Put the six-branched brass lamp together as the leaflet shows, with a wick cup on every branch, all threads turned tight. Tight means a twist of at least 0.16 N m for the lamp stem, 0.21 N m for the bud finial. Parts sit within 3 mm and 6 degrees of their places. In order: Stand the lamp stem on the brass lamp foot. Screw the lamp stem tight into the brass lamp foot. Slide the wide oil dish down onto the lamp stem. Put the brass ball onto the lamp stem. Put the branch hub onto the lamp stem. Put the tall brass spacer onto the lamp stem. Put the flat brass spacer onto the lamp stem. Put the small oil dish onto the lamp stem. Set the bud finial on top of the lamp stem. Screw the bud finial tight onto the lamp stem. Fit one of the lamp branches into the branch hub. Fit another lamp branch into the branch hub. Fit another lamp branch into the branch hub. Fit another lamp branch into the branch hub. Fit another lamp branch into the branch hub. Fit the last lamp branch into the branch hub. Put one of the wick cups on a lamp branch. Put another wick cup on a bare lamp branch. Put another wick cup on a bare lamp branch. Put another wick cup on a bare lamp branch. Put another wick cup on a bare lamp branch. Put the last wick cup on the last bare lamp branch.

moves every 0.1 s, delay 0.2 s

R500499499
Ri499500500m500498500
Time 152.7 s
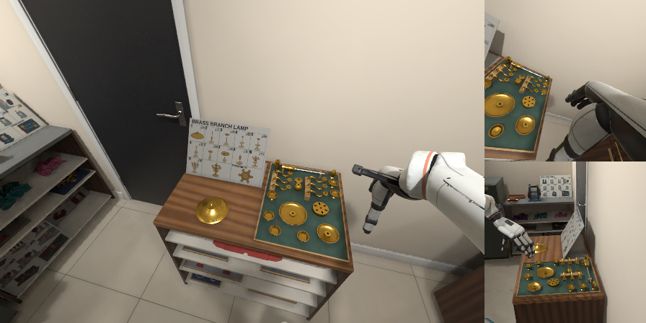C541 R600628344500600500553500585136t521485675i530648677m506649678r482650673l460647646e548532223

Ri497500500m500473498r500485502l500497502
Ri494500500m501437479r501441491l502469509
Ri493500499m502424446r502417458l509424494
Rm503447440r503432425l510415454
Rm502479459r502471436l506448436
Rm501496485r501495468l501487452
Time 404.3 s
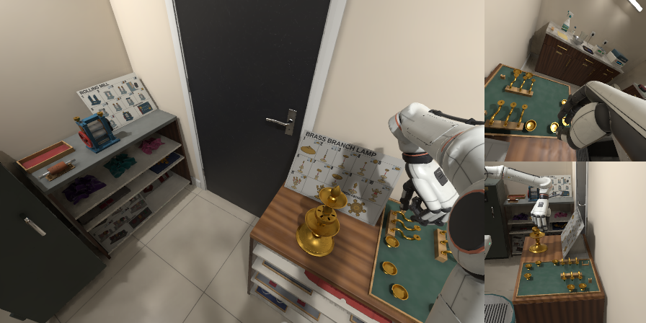C541 R636634345501600510562507422017t521547677i534585678m509585678r486557593l469556584e569542270

R543518498502465496500
R543518499503466496500
R544518500504465496500
R544518501504466497500
R537515501504473497500
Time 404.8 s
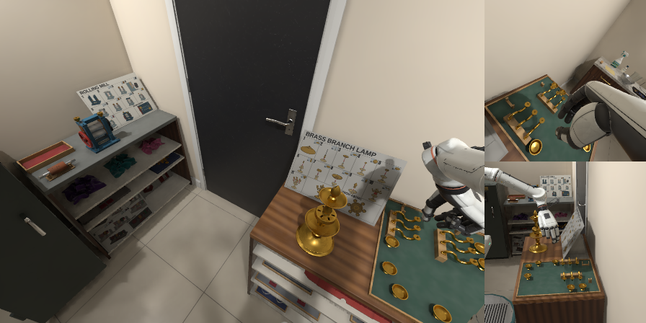C541 R659645344498599511597504477017t522547677i534585678m509586678r486557594l469556585e573539262

R530511501504479497500
R525509501504482497500
R524509501504484498500
R523509501503486498500
R521508501502487498500
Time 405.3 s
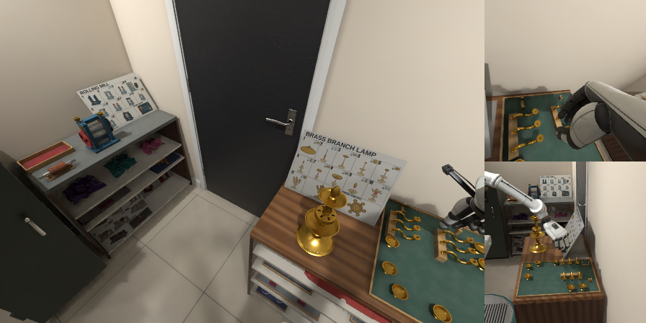C541 R678653346495599513596502527017t522547677i534586678m509586678r486557594l469556585e583543261

R520508501502488499500
R521509502503488499500
R522511503503487499500
R523512503502486500500
R526514504502485500500
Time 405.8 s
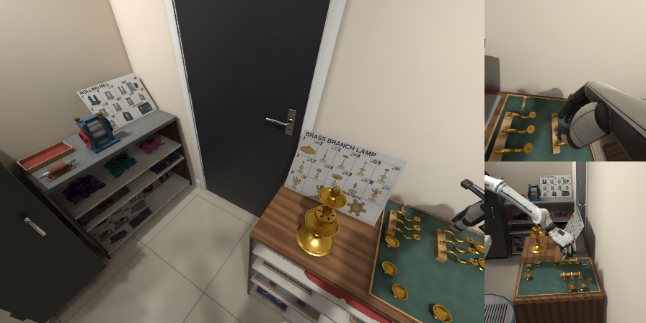C541 R689658348492599514586500551017t522547677i534586678m509586678r486557594l469556585e594549263

R532519505503483500500
R535523506504482500500
R531522504504484500500
R524519503503488500500
R517516501502492499500
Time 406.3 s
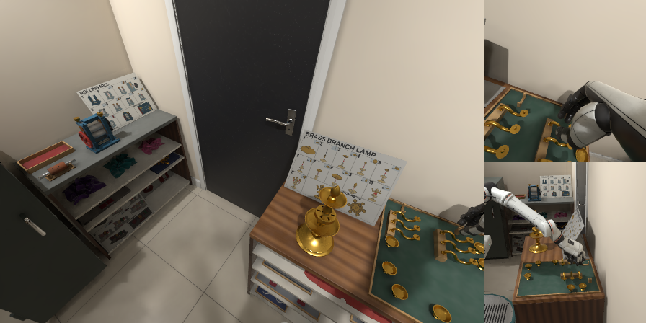C541 R704667351487598513566499575017t522547677i534586678m509586678r486557594l469556585e612566266

R511512500502495499500
R506506500
R502502500
hold
hold
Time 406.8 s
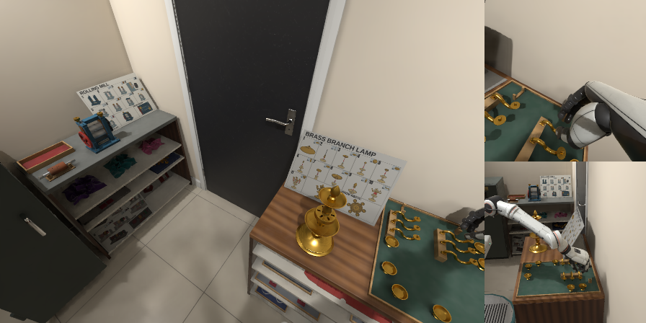C541 R713675352485598513553497585017t522547677i534586678m509586678r486557594l469556585e622581268

hold
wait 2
R498499501
hold
R498499500
hold
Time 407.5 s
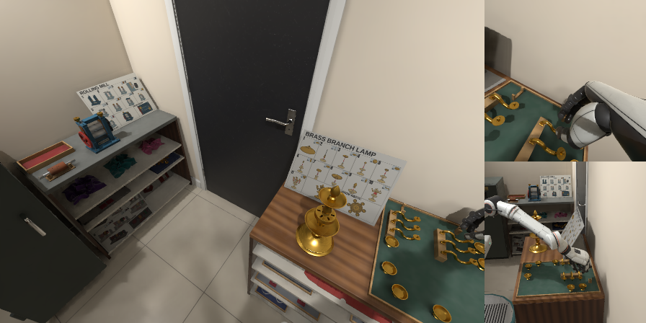C541 R713675352485598514554496584017t522547677i534585678m509586678r486557594l469556585e622581268

hold
R498507500500499500500
R498517501
R499524501500499501500
R499523500
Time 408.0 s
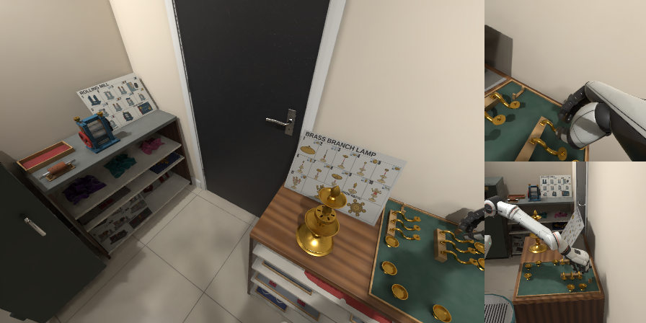C541 R713678352485598513553496585017t522547677i534585678m509586678r486557594l469556585e623581268

R499519499
R498515499t500504500i500498501m500496500
R499509500t500506500i500496501m500494500
R499505500t500506500i500495500m500494500
Rt500505499i500493499m500494499
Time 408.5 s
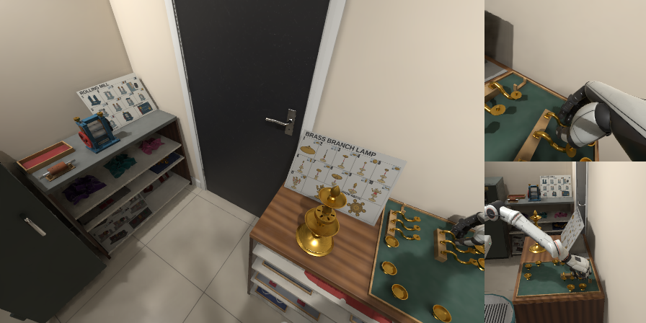C541 R713689353484598513553497585014t522549677i534585679m509584678r486557594l469556585e625588269

R499499499t500500499i500493499m500494499
Rt500501500i500499500m500499500
Rt500509498i499498499m499498499r500500499l501500499
R499500499t501516495i498495497m499496497r500500496l501501496
Rt501519493i498492496m499492495
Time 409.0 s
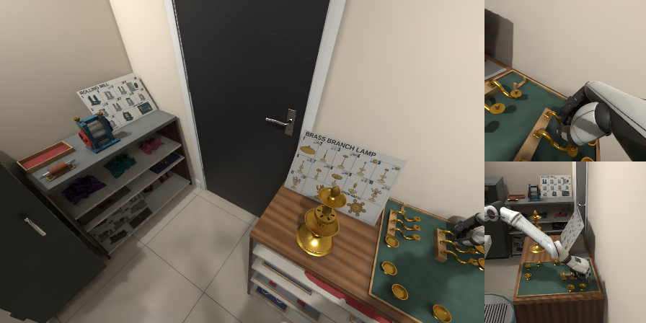C541 R713690353484598514553497585006t522551677i534579679m509578679r486557594l469556585e625588269

Rm500491496r500500496l501501496
Rt501517494r500500496l501501497
R499497500r500500496l501501497
R499493500m499491496r500501496l500501497
R499488500r500501496l500500497
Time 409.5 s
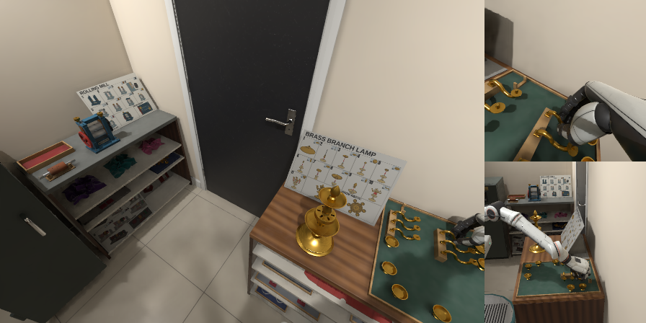C541 R713690352484598513553497585003t522555676i533579677m509579678r486557587l470557579e625589269

R498484500r500501496l500501497
R496482500500499500500
R488479503500497500500r499501497l500501497
R478476505500495500500
R464476509500492500500t501516495r499502498
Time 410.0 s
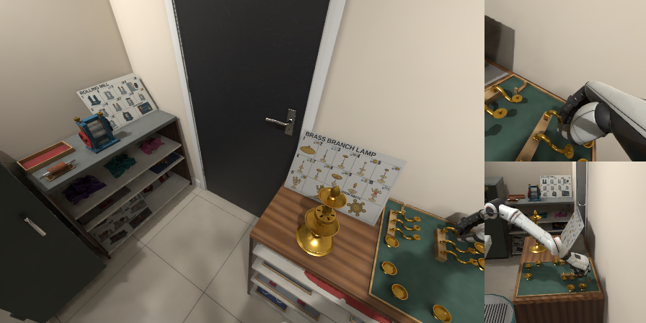C541 R712683353485598514552496585003t522555676i533579677m509579678r486558582l470559574e624585269

R455476511500489500500
R450479512499487500500
R447480512499485500500
R448483511500484501500
R446483512500483502500
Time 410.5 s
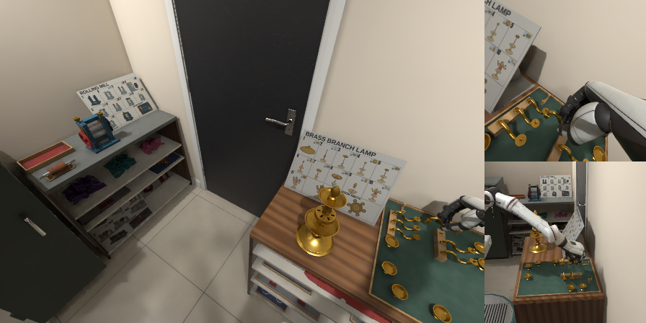C541 R690672358484598510535496593003t522554676i533579677m509579678r486560580l469559572e614570269

R448485512500482501500
R448486511500482501500
R446486511500481501500
R446485511499481501500
R446486511499482501500
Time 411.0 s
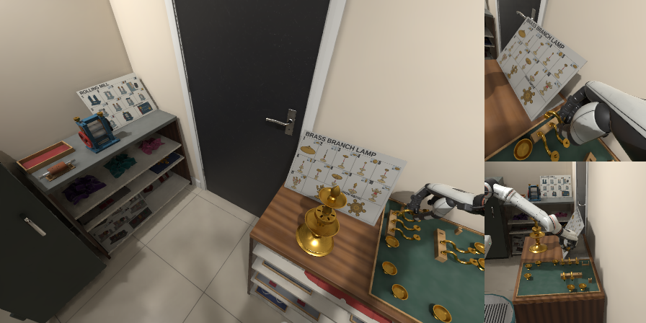C541 R662664364483598505504495600003t522554676i533579677m509579678r486560580l469559572e604560270

R446487511500482502500
R446487509500482502500
R446487509500483501500
R445486508500484501500
R446486507500485501500
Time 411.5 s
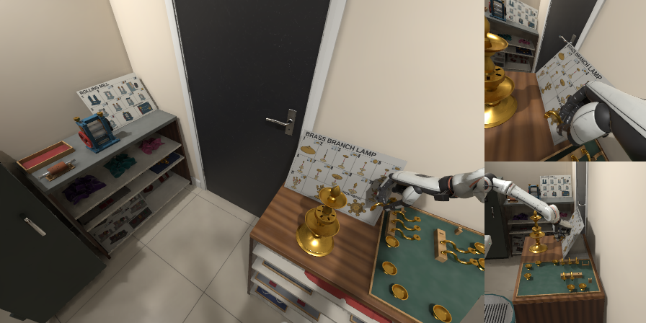C541 R633657369482598499470496595003t522554676i533579677m509579678r486560580l469559572e594554273

R451487505500487501500
R454488503500489502500
R462489501500492502500
R469490499500494501500
R477492496500496501500
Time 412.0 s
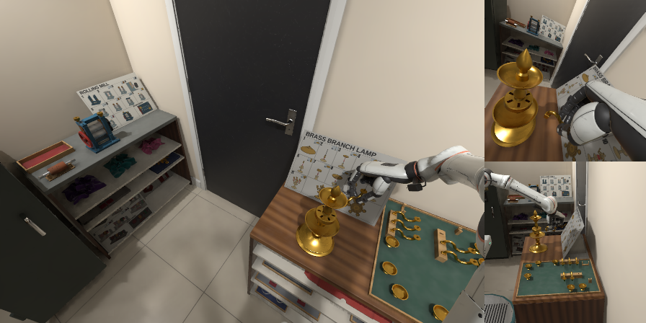C541 R606650372483599495448496585003t522554676i533579677m509579678r486560580l469559572e583548273

R484493495500497501500
R492495496
R497497499
R499499499
hold
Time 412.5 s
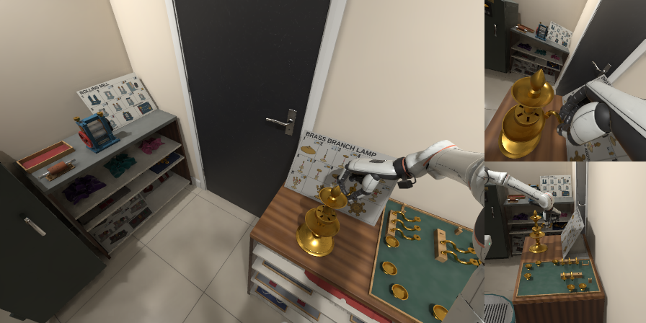C541 R597647371484598494443495582003t522554676i533579677m509579678r486560580l469559572e578545271

hold
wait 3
R501499498
hold
hold
hold
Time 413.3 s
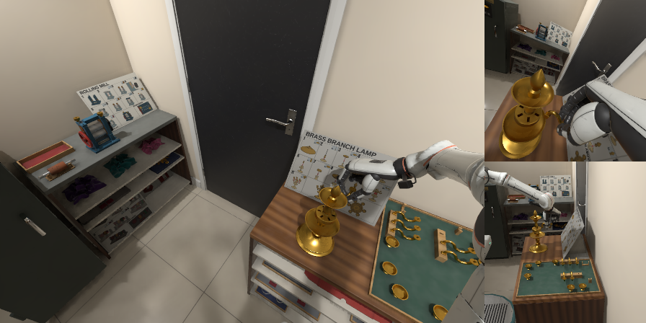C541 R597647371483598494443495582003t522554676i533579677m509579678r486560580l469559572e578545271

R495498496500499499500
R491499492501498497500
R489499490501498497500
R490499491501498497500
R494500494
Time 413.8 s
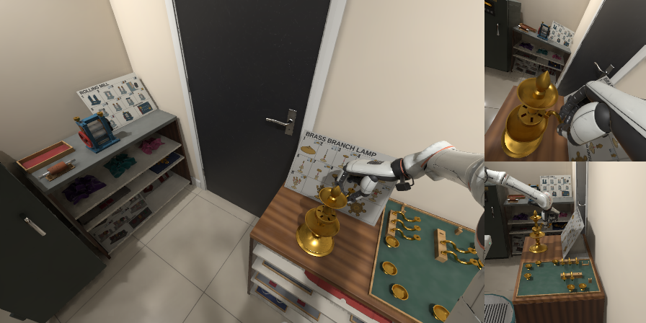C541 R594647369486599495442496581003t522554676i533579677m509579678r486560580l469559572e577544270

R497500497
R498501499
R498502500
R498502500
R499501500
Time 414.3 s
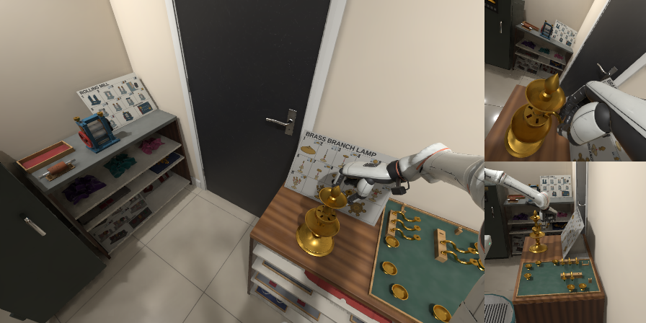C541 R592648367488599495441497580003t522554676i533579677m509579678r486560580l469559572e574542268

R499501499
hold
R500501497
R501501497
R501501498
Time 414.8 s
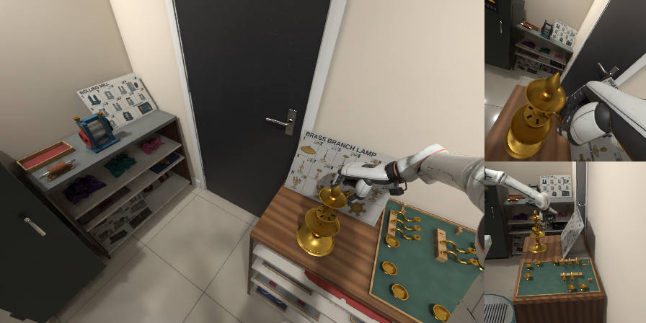C541 R591649368488599495441497580003t522554676i533579677m509579678r486560580l469559572e575542268

R500502499
hold
hold
hold
R500500498
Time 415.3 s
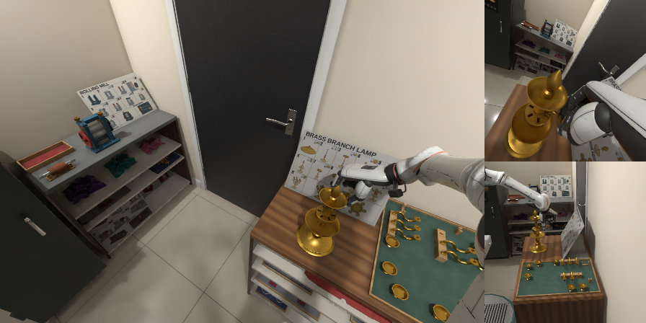C541 R592651367488599495441497581003t522554676i533579677m509578678r486560580l469559572e575543269

R500502499
R500503499
R500503499t500512496i499494499m499493497r500501499
Rt500504499i500498500m500497499
R500500499t500499500i500501500m500501500r500499500
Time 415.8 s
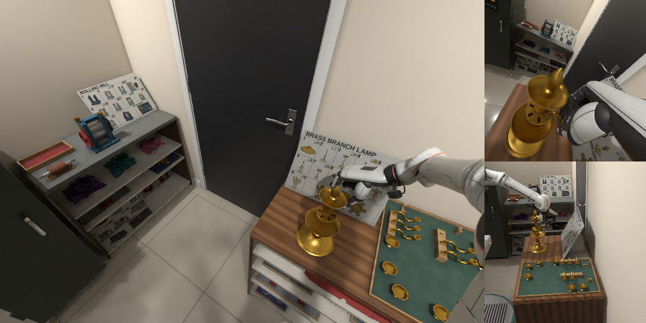C541 R592652367488599495441497581003t522554676i533580677m509578678r486560580l469559572e575543269

Rt500499500i500501499m500501500r500499500
Rt500499499i500502499m500502499
Rt500498500i500502500m500502500
Rt500494500i500506500m500507500r500500502l500499502
Rt500492500i500507500m500508500r500499506
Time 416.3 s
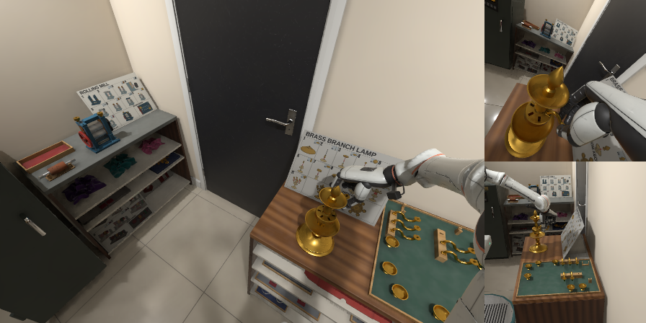C541 R592653367488599495441497581008t522552676i534582677m509580678r486559580l469559572e575543269

Rt500494500i500504500r500499505l501498507
Ri500502501r500498509l501499505
R500494499r500499506
R500485499r500499506l501498504
R501473499t500501500i500499500r500500504l501498506
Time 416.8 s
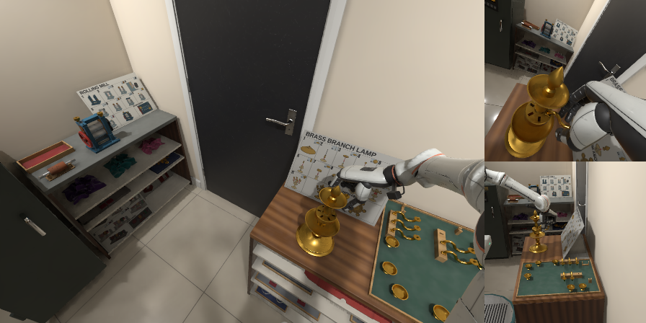C541 R591652367488599495441497580023t522544676i534589678m509589678r486557589l469557579e575543269

R504463499500502500500t500506499i500497499m500497499r500500502l501499504
R516462501500505500500t500502500i500497500m500498500r500500501l500500502
R534471504500508500500t500503499i500498499m500498499
R548486504499510501500t500508498i499495499m500496499r500501497l500501497
R554499503499512501500t499500500i500499500m500499500r500501500l501500500
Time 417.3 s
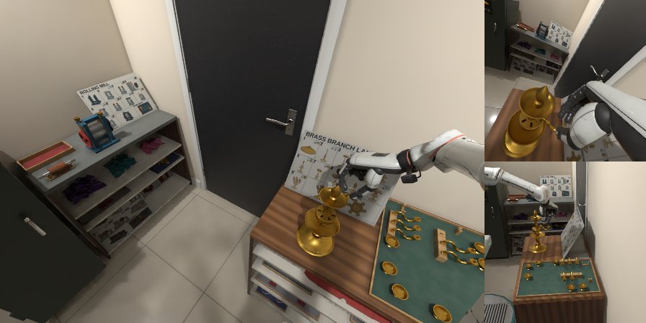C541 R597636368488599496445497583018t522547676i534586678m509587678r486557593l470555584e573540265

R555508500500513501500t500503500i500498500m500498500r500500499l501500499
R555512498500514501500t500495502i500502501m500501501r500500502l500500502
R555513496500515500500t500497501
R555514494500516500500
R553515492500516500500
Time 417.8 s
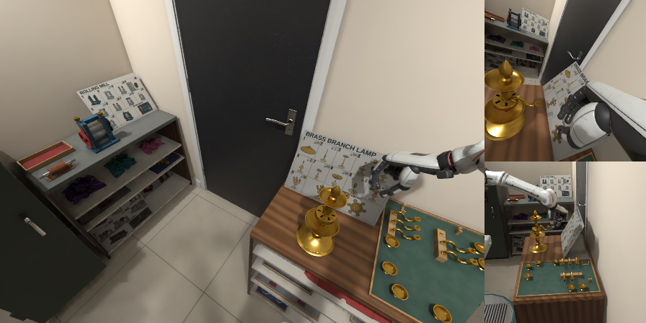C541 R626638369484599498467497594014t522549676i533584678m509585677r486557593l470556584e584546268

R554515490501517499500
R554515488501517499500
R552515486500517500500
R553516484500518500500
R552516483501518499500
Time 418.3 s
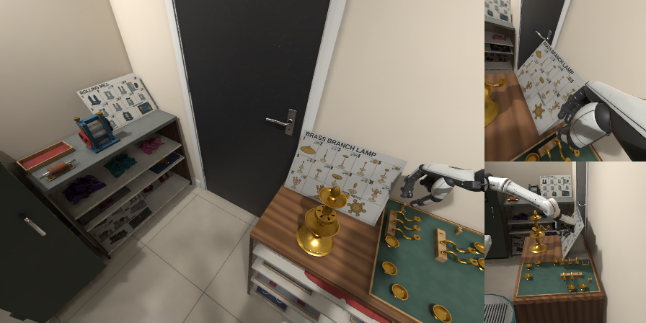C541 R655645365482598503496497600016t521547677i533585678m509585678r486557594l470556584e595552268

R550515481501516499500
R550516479500516499500
R549517478500515499500
R547519477501515499500
R544522476501514499500
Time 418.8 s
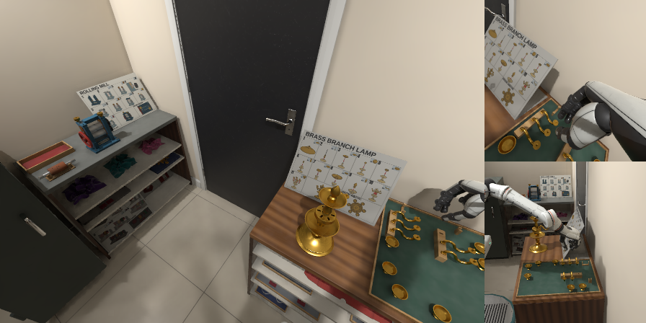C541 R682654356482598508527497596016t521547677i533585678m509585678r486557594l470556584e606559266

R540525476500512499500
R533528479500510499500
R522529484501508499500
R513528489500506499500
R506524494500504499500
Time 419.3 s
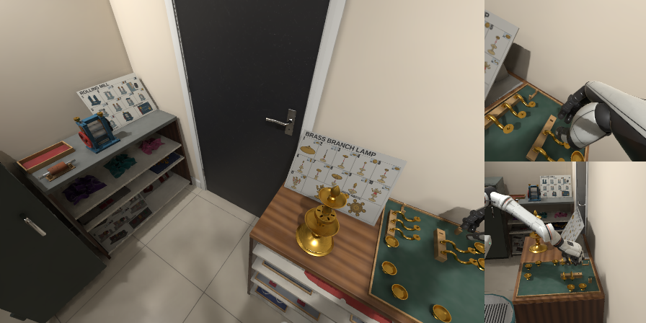C541 R704667345484598513548497588016t521547677i533585678m509585678r486557594l470556584e616568263

R502517497500503499500
R500508498
hold
hold
hold
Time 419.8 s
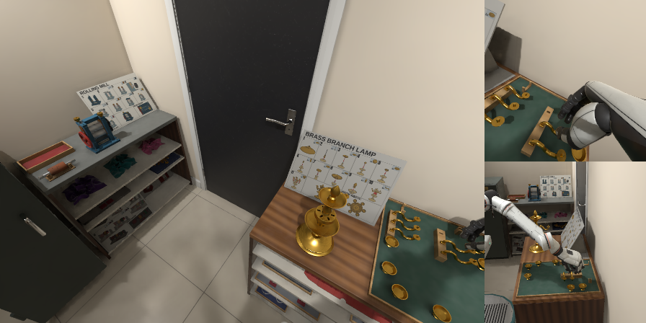C541 R707676343484598514553496585016t521547677i533585678m509585678r486557594l470556584e619572263

hold
hold
R498499500
hold
R498499500
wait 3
R498507499
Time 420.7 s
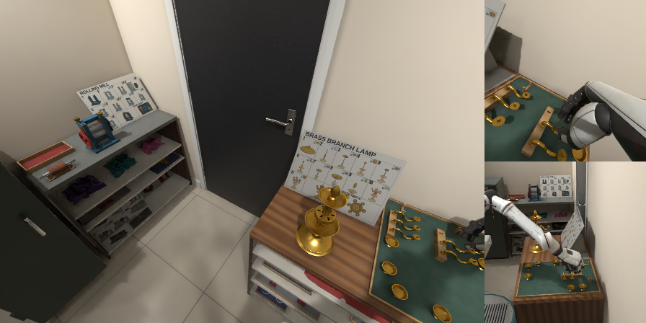C541 R707676343485598514553496585016t521547677i533585678m509585678r486557594l470556584e619572263

R498516499500501500500
R498522499
R499522499
R499519499
R499515499t500503500i500497500m500498500
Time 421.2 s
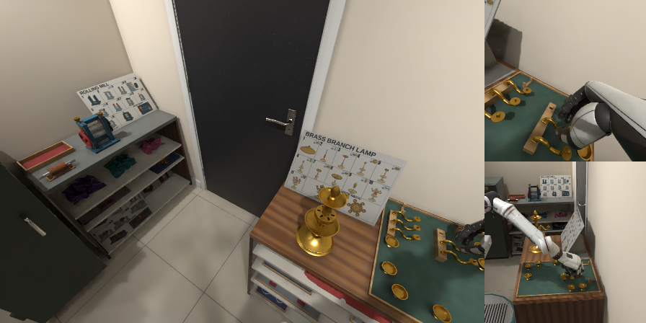C541 R706684343484598514553496585016t521547677i533585678m509585678r486557594l470556584e620574264

R499509500t500505500i500495500m500495500
R499504500t500505500i500494500
Rt500505500i500494500m500495500
Rt500499500i500494500m500495500
R499500499i500499500m500495500
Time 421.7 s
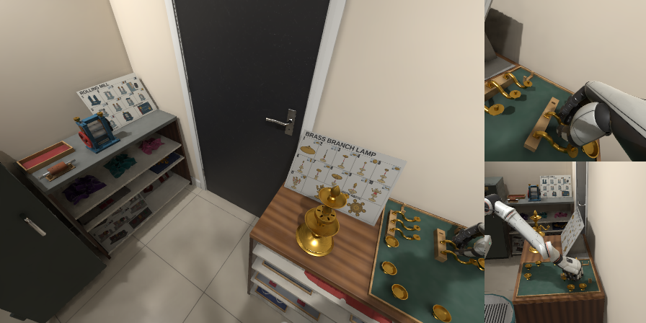C541 R706690343485598514553496584007t521552677i533580678m509581678r486557594l470556584e622578265

Rt500505498i500497498m500499499
Rt501514496i499495497m500498498r500500497l501500498
Rt502520494i498492497m499496497r500500496l501501496
Rt502519494i498490497m499493497r500500496
R499498500r500500496l501501496
